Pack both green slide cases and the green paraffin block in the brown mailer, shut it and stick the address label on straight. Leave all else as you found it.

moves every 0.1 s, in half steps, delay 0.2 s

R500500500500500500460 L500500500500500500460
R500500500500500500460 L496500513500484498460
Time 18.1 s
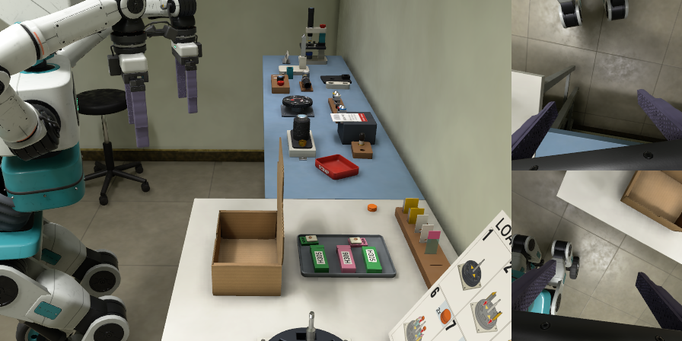C526 R438604507500600500532500405128e386557457 L453618597500600500468500595128e400563649

R500500500500500500460 L491502534498458492460
L487504549498440488500
R500500500500500500460 L488504551496436491460
R500500500500500500460 L487504549496438491460e458480545
R500500500500500500460 L485504550498438490475e455478540
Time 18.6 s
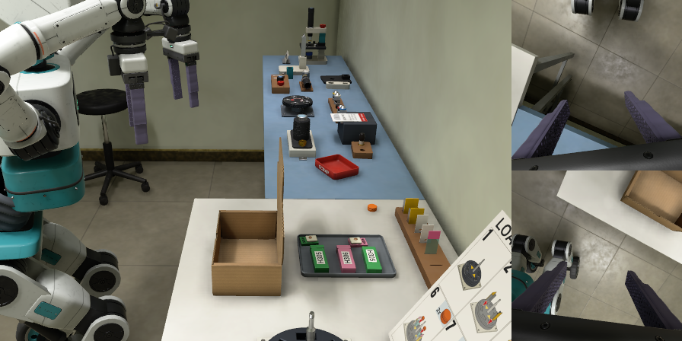C526 R438604507500600500532500405082e386557457 L450619606507600499434505575069e393561659

R500500500500500500465 L486502552496438491500e454482536
R500500500 L488504553496436491500
L486504552496436491500
L486502552496438489500
L486502552494438489500
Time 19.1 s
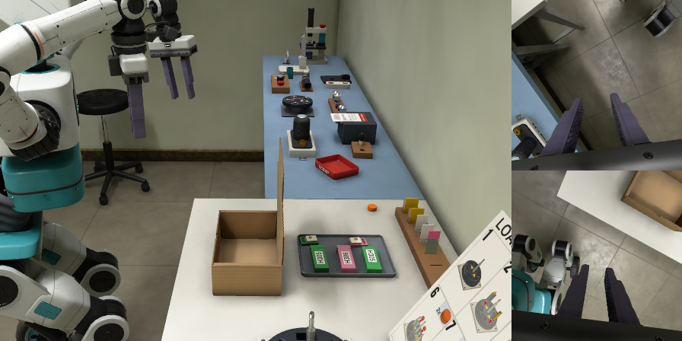C526 R438604507499600500532500405026e386557457 L446620622517598504403516519044e380556669

L486504552492438489500
L486504552491438487500e453488521
L486504552491438487500e452488518
L486504552491438487500e457492519
L486504554489438488500e460502524
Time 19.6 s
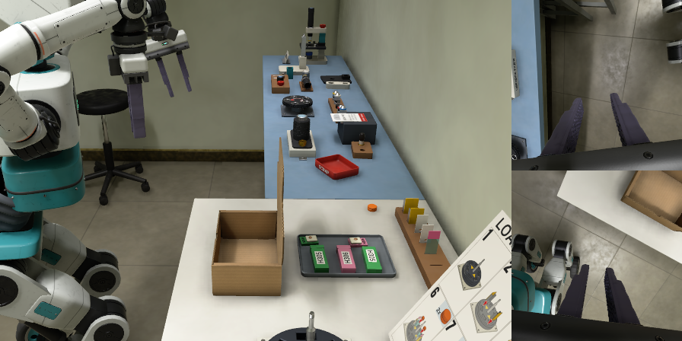C526 R438604507500600500532500405026e386557457 L442621636525596508412526460044e368553676

L486502554487438486500e464516534
L486504552487440486500e466522535
L486504552487440486500e469526537
L486502552487440484500e469528537
L486504554487440484500e471534538
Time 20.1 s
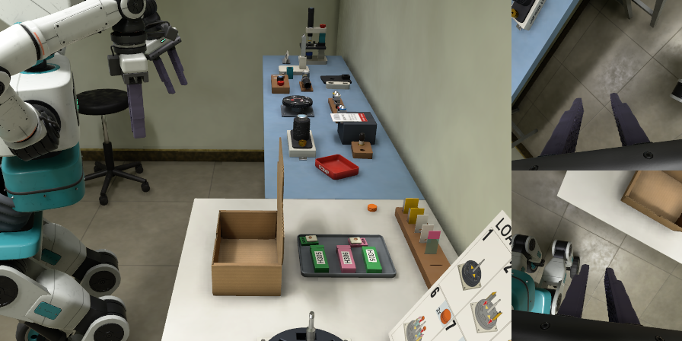C526 R438604507499600500532500405026e386557457 L439622651532594513453528416044e357558685

L486504554486440482500
L484504552484440483500e467534531
L484502552484440483500e469536531
L486504554484440483500e471534526
L486502554486442480500e472538526
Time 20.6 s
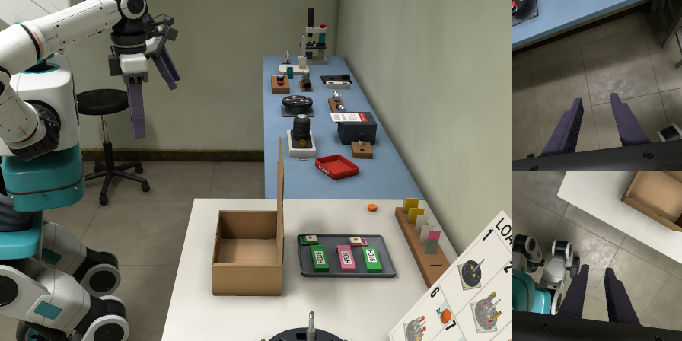C526 R438604507500600500532500405026e386557457 L435623664538591519505519402044e348567695

L484502552486442480500e474536522
L484504552484440481500e473528516
L489502539487456486500
L495500517495482495500
L499500504500496500500
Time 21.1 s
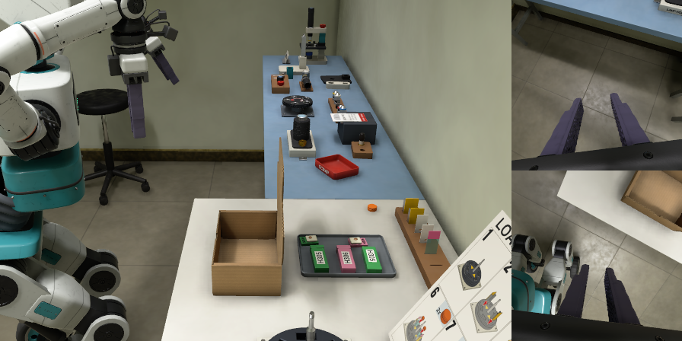C526 R438604507500600500532500405026e386557457 L431624678541587527555500416044e341576700

hold
hold
R500496500 L500496500
R500484500e500484500 L500484500e500482500
R500468500e500466500 L500466500e500464500
R500454500e500456500 L500454498e500454500
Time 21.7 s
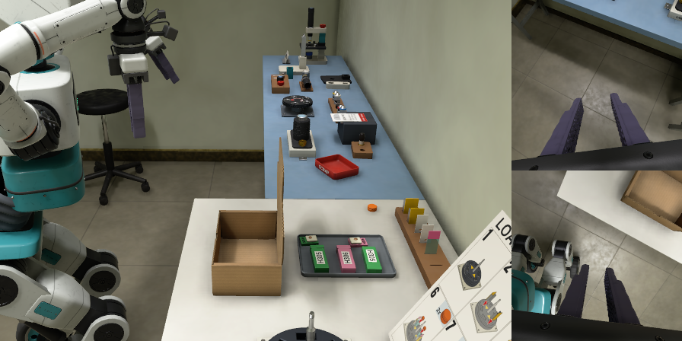C526 R438603507499600500532500405026e386556458 L431623678541587527556500417044e341574700

R500448500e498454502 L500448498e502454498
R500450500e498456502 L500450500e502456498
R500458500e500460500 L500458500e500460500
R500462500e500460500 L500462500e500460500
R500462500e500460500 L500462500e500460500
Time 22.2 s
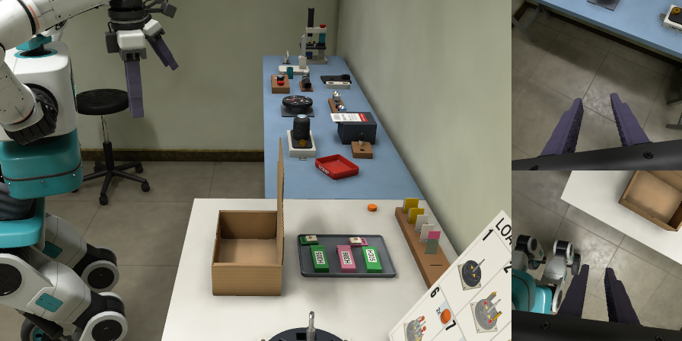C526 R438589507500600500532500405026e386544458 L431609678541587527556500417044e341562700

R500460500e500460500 L500462500e500460500
R500466500e500462498 L500466500e500462500
R500478500e501468496 L500476500e500468502
hold
hold
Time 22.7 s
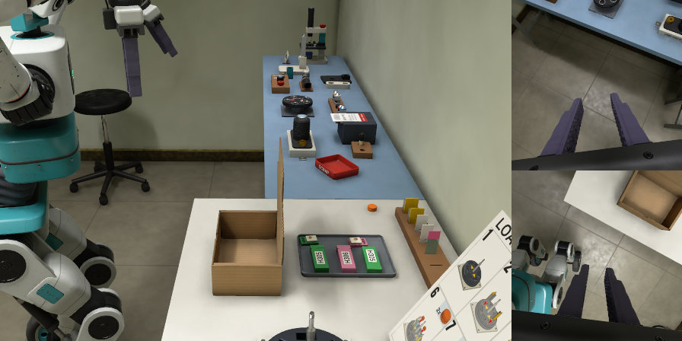C526 R438580507499600500532500405026e386533458 L431600678541587527556500417044e341552700

hold
hold
R500498500
hold
R502500498502502500500
R503500495506506499500
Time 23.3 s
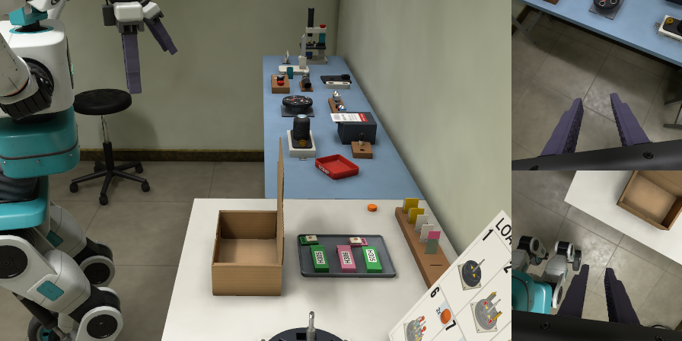C526 R438580507500600500532500405026e386533457 L431600678541587527556500417044e341551700

R506500489510512500500
R509502484515518501500
R513506483521522502500
R515510481525526503500
R518512480527530505500
